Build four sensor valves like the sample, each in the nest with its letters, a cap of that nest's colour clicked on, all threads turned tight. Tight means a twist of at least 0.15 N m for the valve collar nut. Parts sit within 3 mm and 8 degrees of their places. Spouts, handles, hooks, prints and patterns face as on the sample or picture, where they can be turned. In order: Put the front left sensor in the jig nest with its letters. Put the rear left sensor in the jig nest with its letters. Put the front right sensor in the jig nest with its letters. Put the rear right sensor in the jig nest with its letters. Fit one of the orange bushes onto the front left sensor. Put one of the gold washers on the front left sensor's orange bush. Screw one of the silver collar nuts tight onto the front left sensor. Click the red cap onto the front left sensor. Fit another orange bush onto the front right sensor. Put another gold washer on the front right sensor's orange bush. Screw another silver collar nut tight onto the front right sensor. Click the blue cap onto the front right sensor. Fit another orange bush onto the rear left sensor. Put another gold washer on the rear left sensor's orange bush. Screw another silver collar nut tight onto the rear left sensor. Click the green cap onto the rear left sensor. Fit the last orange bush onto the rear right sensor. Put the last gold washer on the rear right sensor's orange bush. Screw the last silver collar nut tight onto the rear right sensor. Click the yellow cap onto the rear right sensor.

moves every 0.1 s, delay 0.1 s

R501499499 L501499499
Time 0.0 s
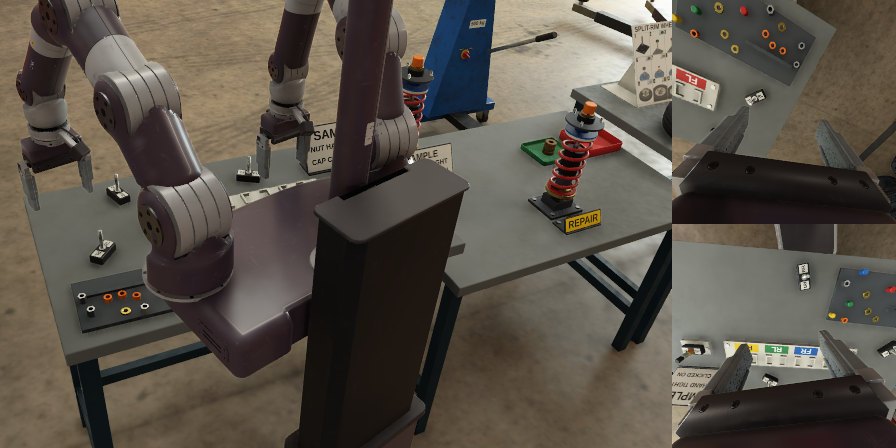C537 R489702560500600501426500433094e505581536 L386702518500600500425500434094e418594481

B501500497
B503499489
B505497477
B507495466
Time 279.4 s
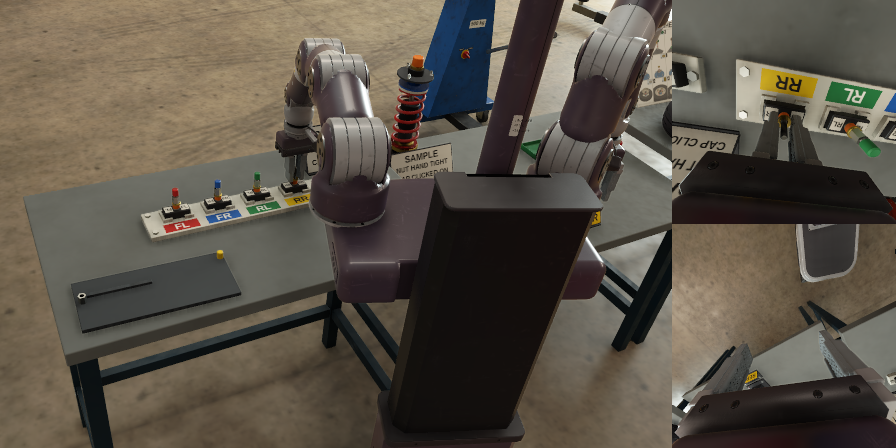C537 R652702551501600501401501489094e637580529 L496744612500600500410500455018e505641560

hold
hold
L499500499500500500510
L499500499500500500509
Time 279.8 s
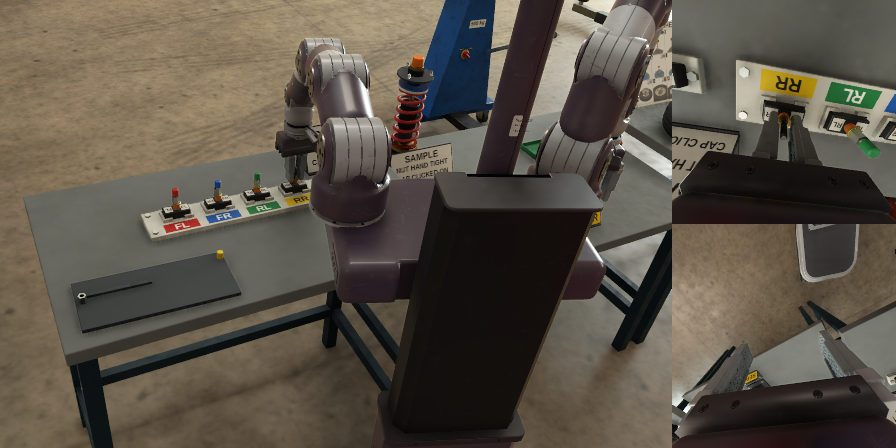C537 R652702551501600501401501489094e637580529 L496744612500600500410500455024e505641560

hold
hold
L500494499
L500486499
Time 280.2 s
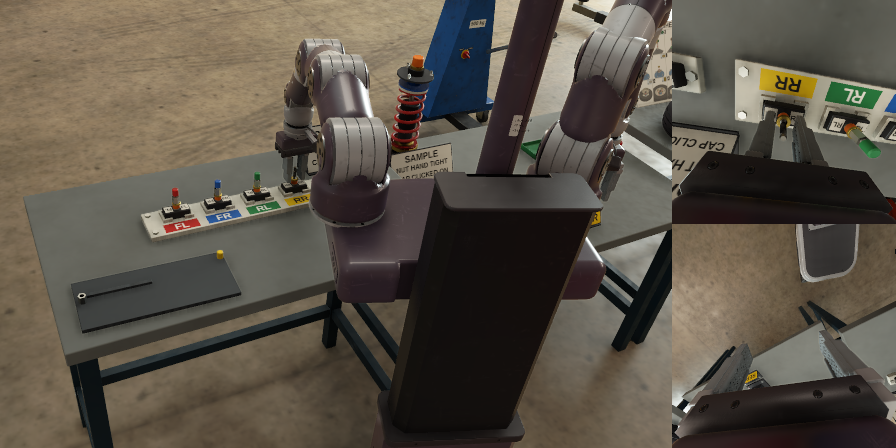C537 R652702551501600500401501489094e637580529 L496744612500600500410500455027e505641560

L498476496
L495465493
L487466484500498500500
L476478472500495500500
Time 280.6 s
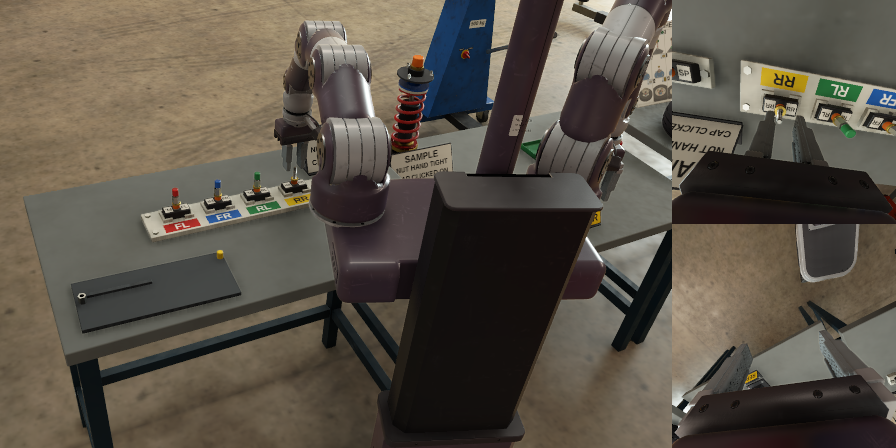C537 R652702551501600500401501489094e637580529 L494733610499600501411500455027e504631558

L468492463500493499500
L465502459499491499500
L464506457499487500500
L464506457500485501500
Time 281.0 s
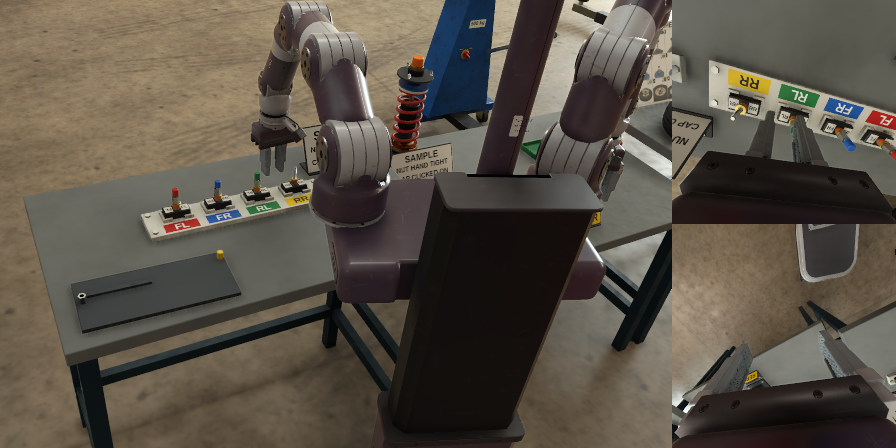C537 R652702551501600500401501489094e637580529 L480730595500600501417501445027e496621552

L464506457500483500500
L464506458499482500500
L464506458499481501500
L464507457499481501500
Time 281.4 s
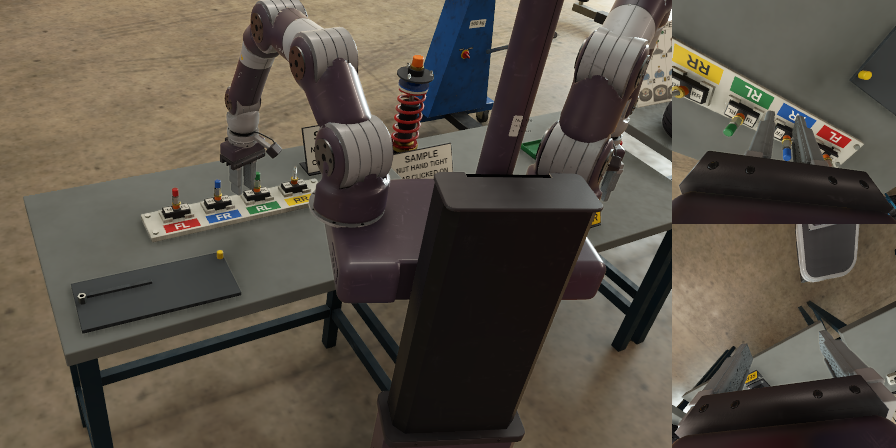C537 R652702551500600500401501489094e637580529 L466733580500600501431501428027e485618544

L464507457500482500500
L464506458500482500500
L464506457499481501500
L465506457499481501500
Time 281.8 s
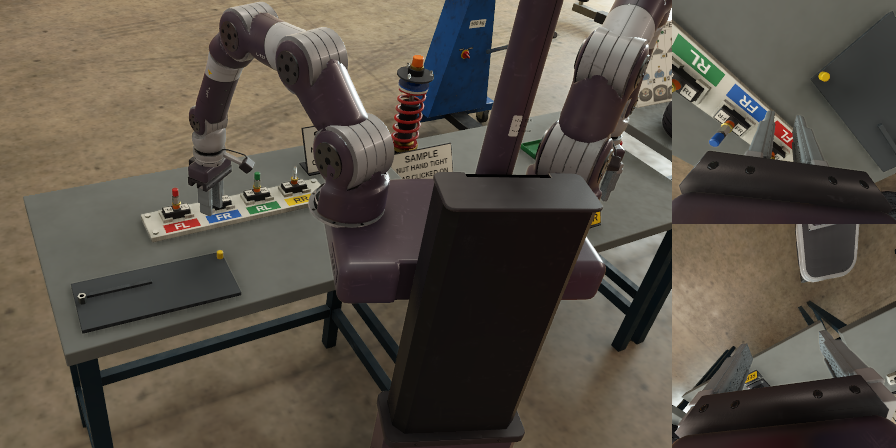C537 R652702551501600501401501489094e637580529 L448736560500600501456501410027e473618535

L464506457500482501500
L464507458500482501500
L464507458499481500500
L464506458499481500500
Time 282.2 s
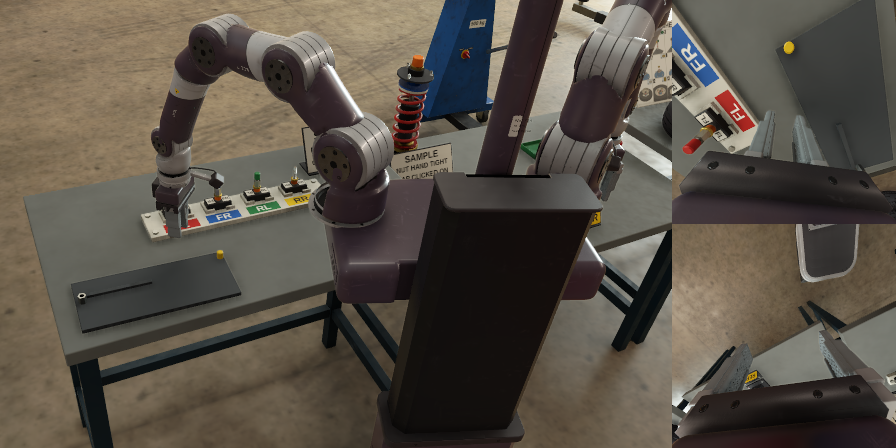C537 R652702551501600501401501489094e637580529 L434739545500600501479501402027e462621524

L464506457500482501500
L464506457500482501500
L464506457499482501500
L464506457499483501500
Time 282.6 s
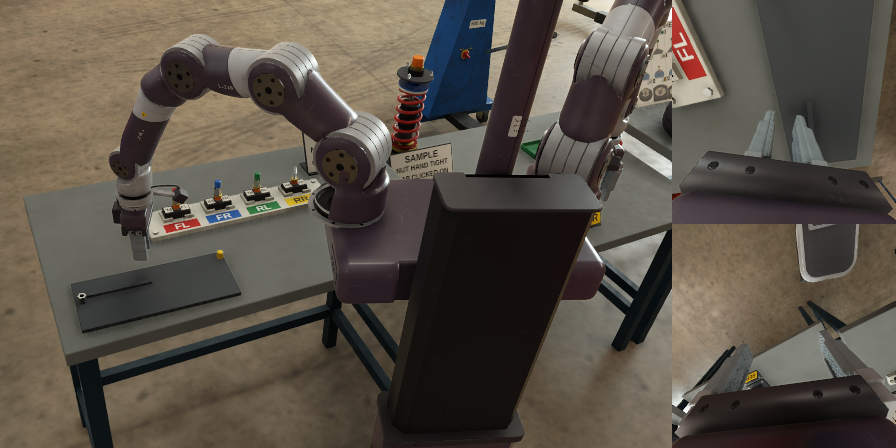C537 R652702551501600501401501489094e637580529 L416742525500600501510501400027e452626512

L464506458499485501500
L465506459500488501500
L469505463500491501500
L474504469499494501500
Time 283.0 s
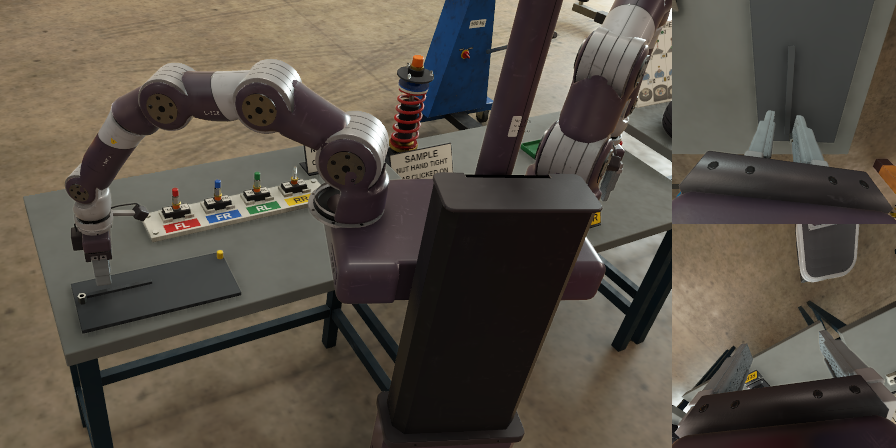C537 R651702551501600501401501489094e637580529 L402745510500600501528501404027e445634500

L482504478499497501500
L491505489
L497504496
L499502499
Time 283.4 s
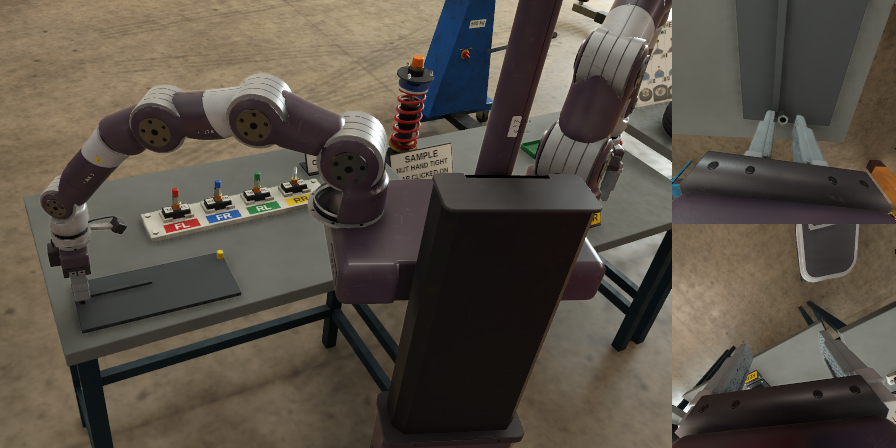C537 R651702551501600501401501489094e637580529 L394748501500600500533500406027e442641494

hold
hold
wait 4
L502498501
hold
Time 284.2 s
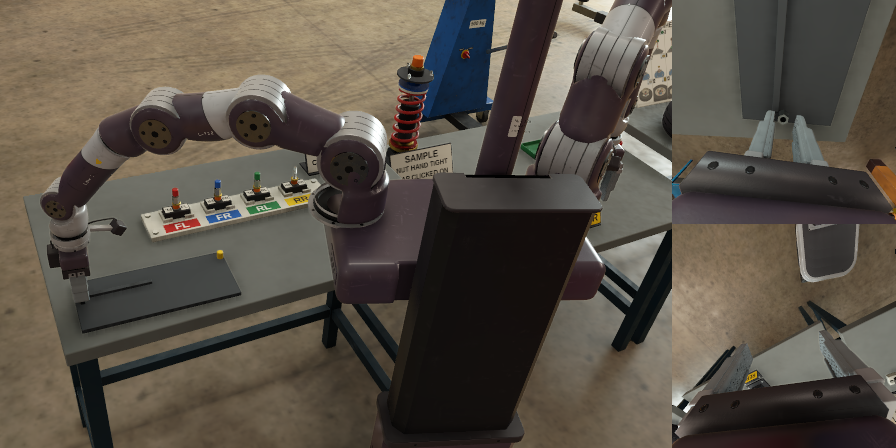C537 R651702551501600501401501489094e637580529 L393748501499600500533500406027e442642494

hold
hold
L501501500500499500500
L501503501500498500500
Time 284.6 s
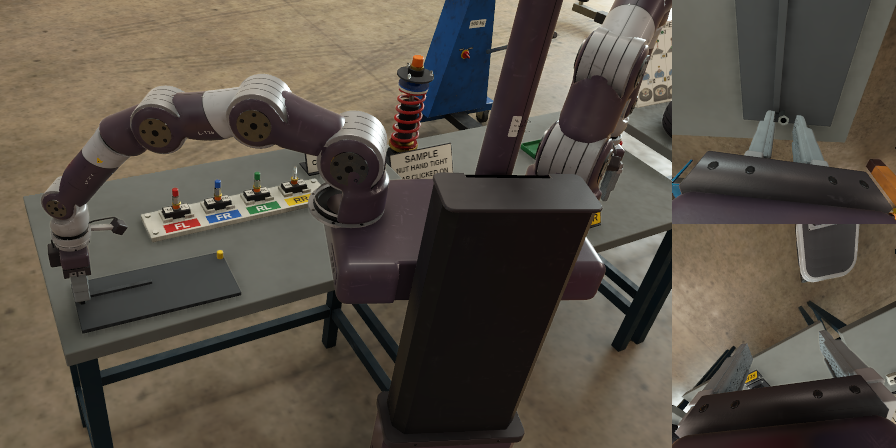C537 R651702551501600501401501489094e637580529 L393748501499600500533500406027e442641494

L501505500
L501505500
L501504500
L500503500
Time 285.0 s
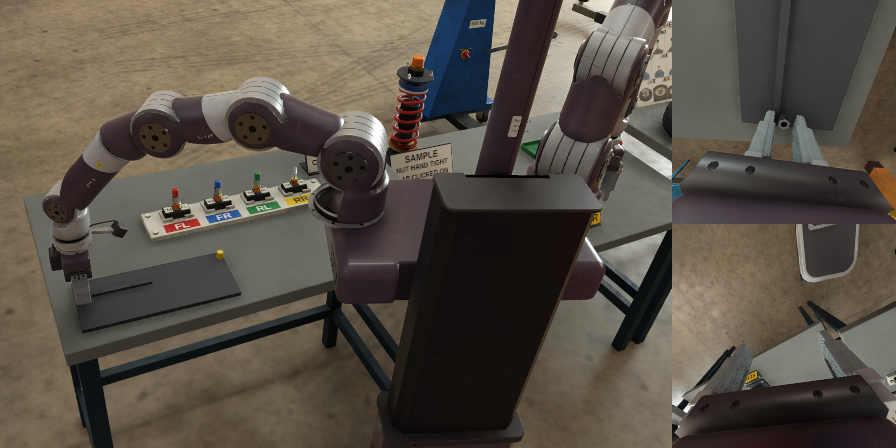C537 R651702551501600501401501489094e637580529 L393751502499600500535500406027e442644494

hold
hold
hold
L502499499500500500481
hold
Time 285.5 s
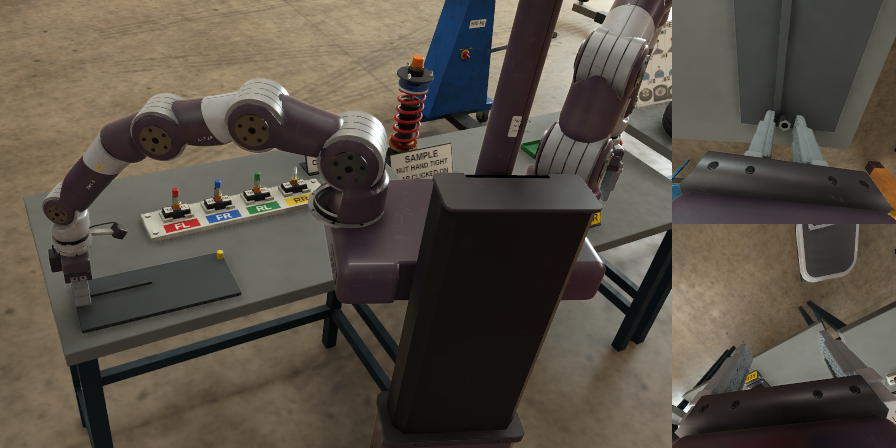C537 R651702551501600501401501489094e637580529 L393752502499600500535500406027e442645494

hold
hold
hold
hold
